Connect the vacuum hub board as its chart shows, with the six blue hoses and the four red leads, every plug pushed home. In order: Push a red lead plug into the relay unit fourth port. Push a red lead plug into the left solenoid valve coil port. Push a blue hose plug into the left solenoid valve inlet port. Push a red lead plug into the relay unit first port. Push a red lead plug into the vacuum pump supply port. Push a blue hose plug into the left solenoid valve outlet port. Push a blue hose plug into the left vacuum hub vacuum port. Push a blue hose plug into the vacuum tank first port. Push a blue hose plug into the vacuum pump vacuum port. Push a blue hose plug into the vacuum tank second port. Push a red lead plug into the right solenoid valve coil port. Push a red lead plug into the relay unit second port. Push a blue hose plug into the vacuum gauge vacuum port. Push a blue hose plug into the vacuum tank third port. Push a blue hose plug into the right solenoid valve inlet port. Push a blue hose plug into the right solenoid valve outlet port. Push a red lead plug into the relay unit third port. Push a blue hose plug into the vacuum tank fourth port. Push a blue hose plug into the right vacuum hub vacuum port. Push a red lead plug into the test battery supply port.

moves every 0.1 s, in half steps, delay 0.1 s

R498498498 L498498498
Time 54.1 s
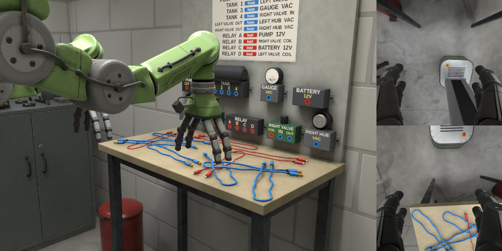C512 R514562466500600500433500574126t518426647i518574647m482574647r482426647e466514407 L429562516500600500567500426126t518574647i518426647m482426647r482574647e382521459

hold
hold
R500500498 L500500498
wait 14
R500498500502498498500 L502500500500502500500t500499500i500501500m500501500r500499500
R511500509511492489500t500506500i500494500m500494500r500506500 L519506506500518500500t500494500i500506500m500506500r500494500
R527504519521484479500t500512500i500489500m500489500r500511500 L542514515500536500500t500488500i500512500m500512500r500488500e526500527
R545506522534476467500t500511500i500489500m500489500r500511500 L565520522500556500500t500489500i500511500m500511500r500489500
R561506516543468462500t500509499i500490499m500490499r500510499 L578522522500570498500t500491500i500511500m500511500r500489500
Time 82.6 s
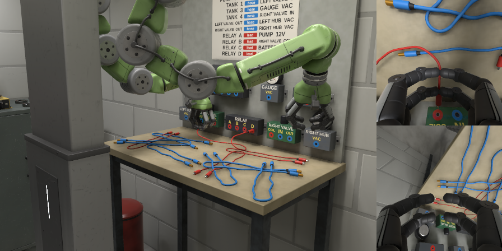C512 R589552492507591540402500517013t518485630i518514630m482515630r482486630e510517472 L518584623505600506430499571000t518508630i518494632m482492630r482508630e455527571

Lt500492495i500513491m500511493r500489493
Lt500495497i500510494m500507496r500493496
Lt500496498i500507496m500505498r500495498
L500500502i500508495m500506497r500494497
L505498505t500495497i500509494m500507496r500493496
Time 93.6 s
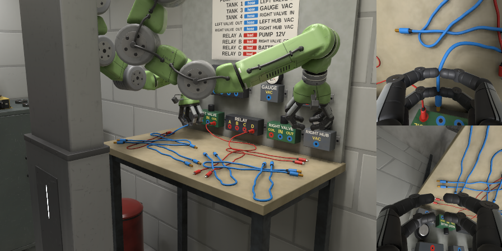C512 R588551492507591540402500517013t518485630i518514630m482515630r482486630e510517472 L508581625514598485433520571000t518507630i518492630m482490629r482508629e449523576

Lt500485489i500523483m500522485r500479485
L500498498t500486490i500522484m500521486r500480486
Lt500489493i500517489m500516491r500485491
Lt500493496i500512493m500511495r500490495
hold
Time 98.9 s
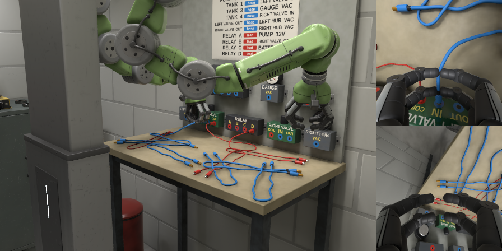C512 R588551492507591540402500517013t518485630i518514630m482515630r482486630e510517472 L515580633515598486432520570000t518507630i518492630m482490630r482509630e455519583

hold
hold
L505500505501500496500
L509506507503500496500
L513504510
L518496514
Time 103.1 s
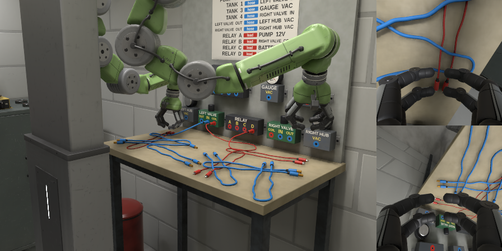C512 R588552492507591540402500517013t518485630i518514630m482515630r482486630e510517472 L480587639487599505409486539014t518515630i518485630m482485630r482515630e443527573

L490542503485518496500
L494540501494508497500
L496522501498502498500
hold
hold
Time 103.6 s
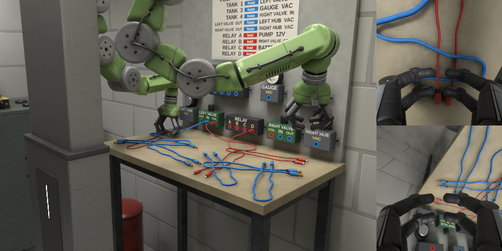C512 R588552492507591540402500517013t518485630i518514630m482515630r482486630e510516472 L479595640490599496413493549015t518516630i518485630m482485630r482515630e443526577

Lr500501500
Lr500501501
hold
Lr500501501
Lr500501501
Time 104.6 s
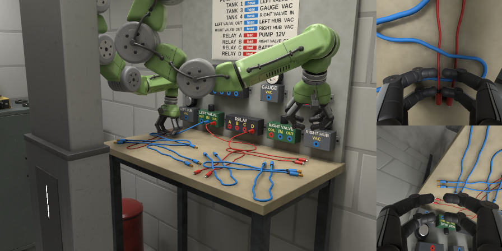C512 R588551492507591540402500517013t518485630i518514630m482515630r482486630e510516472 L479596639490599497413493549006t518511630i518490630m482489630r482510630e444526577

Lt500497500i500505500m500499500r500501500
Lt500496500i500505500r500501500
Lt500496500i500505500m500499499
Lt500496500i500505500
Lt500495500i500503499
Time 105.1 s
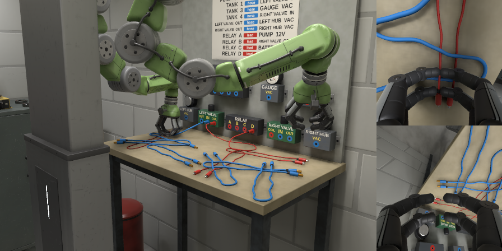C512 R588552492507591540402500517013t518485630i518514630m482515630r482486630e510516472 L479596639490599497413493549000t518507631i518494632m482489630r482510630e444526577

Lt500494495i500510493m500508496r500493496
Lt500488490i500520485m500517489r500483490
Lt500483485i500527477m500524483r500477483
L498500500t500484487i500525480m500521486r500479486
Li500526479m500521486
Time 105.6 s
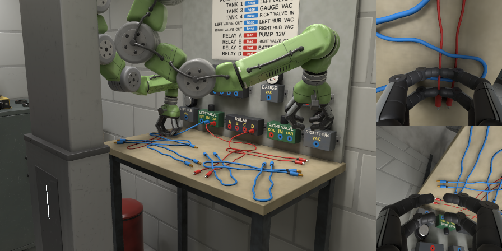C512 R588552492507591540402500517013t518485630i518514630m482515630r482486630e510516472 L479596639490599497413493549000t518507632i518494632m482492629r482508629e444526577

Lt500485488i500524481m500519487r500481487
Lt500484487i500525480m500520486r500480486
Lt500483486i500527478m500522484r500478484
L498498500
L498484500
L498466500t500483487i500526479m500521485r500479485
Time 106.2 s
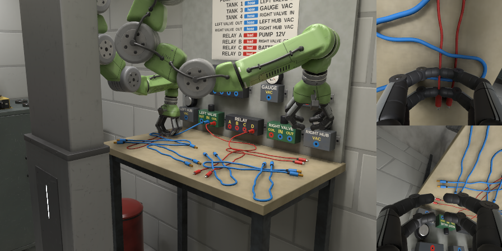C512 R588552492507591540402500517013t518485630i518514630m482515630r482486630e510516472 L479596640490599497413493549000t518507632i518494632m482492629r482508629e444526577

L498470500t500487490i500521485m500516490r500484490
L498486498t500491493i500515489m500511494r500489494
Lt500489492i500518487m500513492r500487492
Lt500487490i500520485m500515490r500484490
Lt500486489i500522483m500518488r500482488
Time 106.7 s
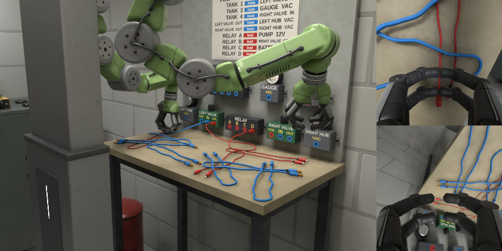C512 R588551492507591540402500517013t518485630i518514630m482515630r482486630e510516472 L479591640490599497413493549000t518507632i518494633m482492630r482508630e443525577

Lt500484488i500524481m500520486r500480486
Lt500483486i500526478m500522484r500478484
Lt500482485i500527477m500523483r500477483
hold
hold
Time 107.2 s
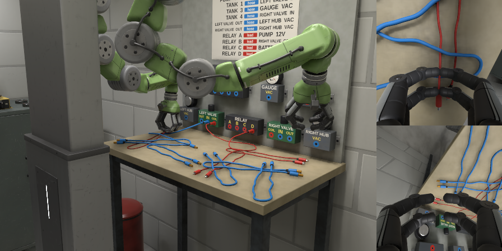C512 R588551492507591540402500517013t518485630i518514630m482515630r482486630e510516472 L479591640490599497413493549000t518507632i518494633m482492630r482508630e443525577

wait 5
L505472493500502500500
L516444484502504498500
L540430464503508496500
L561434443503512496500
L579450427503516494500
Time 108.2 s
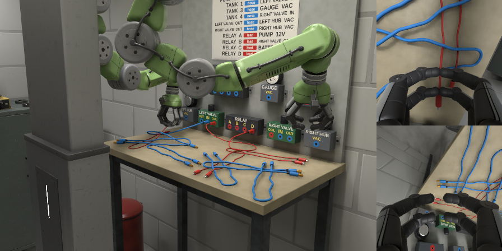C512 R588551492507591540402500517013t518485630i518514630m482515630r482486630e510516472 L483582636492600498415494552000t518507632i518494633m482492630r482508630e444523574

L590470419503516492500
L594488417503514492500
L594498417503514492500
L592506419503514490500
L592512421503516490500t500484487i500525479m500521485r500479485
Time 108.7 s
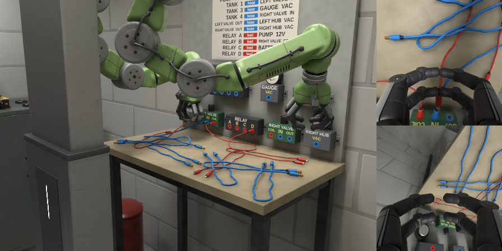C512 R589552492507591540402500517013t518485630i518514630m482515630r482486630e510516472 L507575617497600503422496562000t518507632i518494633m482492630r482508630e449522566

L592522431503516490500t500483486i500526478r500478484
L588530450503514492500t500482485i500527477m500523483r500477483
L573530486501510494500
L554520515
L529508520
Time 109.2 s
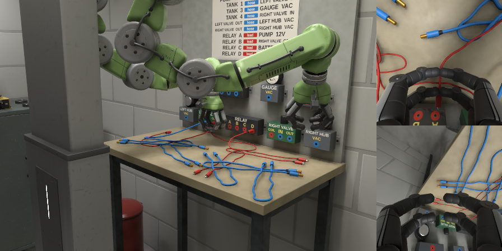C512 R588552492507591540402500517013t518485630i518514630m482515630r482486630e510516472 L530581603504600506430499572000t518507632i518494633m482492630r482508630e459521564

hold
Re502498500 Lt500484487i500525479m500521485r500479485e500508502
Lt500487490i500521485m500516490r500484490
L496498501t500491493i500516490m500511494r500489494
hold
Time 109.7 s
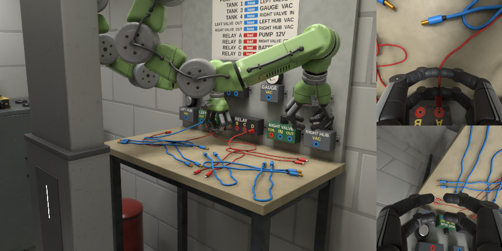C512 R588552492507591540402500517013t518485630i518514630m482515630r482486630e510516472 L534583606505600506430500572000t518507632i518494633m482492630r482508630e463521566

hold
Lt500490493
L498500502
L503502508
L510506513
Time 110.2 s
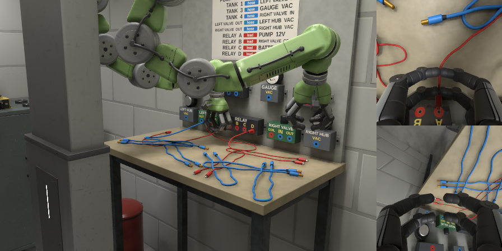C512 R589552492507591540402500517013t518485630i518514630m482515630r482486630e510516472 L534583606505600506430500572000t518507632i518494633m482492630r482508630e463521566

L512506513
L508504511
L503502506
hold
hold
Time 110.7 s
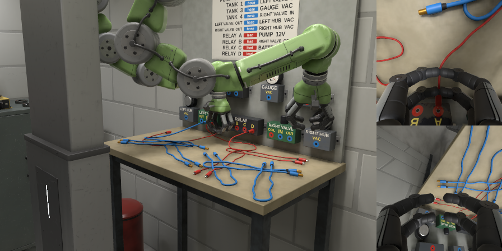C512 R589552492507591540402500517013t518485630i518514630m482515630r482486630e510516472 L537584609505600506430500572000t518507632i518494633m482492630r482508630e466519568

hold
L498498500
hold
hold
hold
L498500500
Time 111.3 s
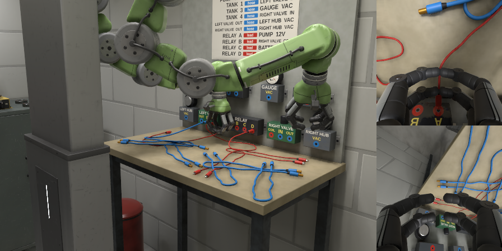C512 R589552492507591540402500517013t518485630i518514630m482515630r482486630e510516472 L537584609505600506430500572000t518507632i518494633m482492630r482508630e466519568

L500500502
L503500506
L507498509500498498500
L505496507
L505492505t500489492i500517488m500512492r500488492
L505488505502500498500t500488491i500519486m500515490r500485490
